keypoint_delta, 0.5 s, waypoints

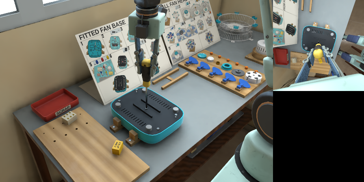R 27 454 742, 0 100 0, 93 0 -37, 31. Base. Camera 1469, -1 59 81, 100 1 0

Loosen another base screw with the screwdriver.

R502502500517500452482500549 B500500500
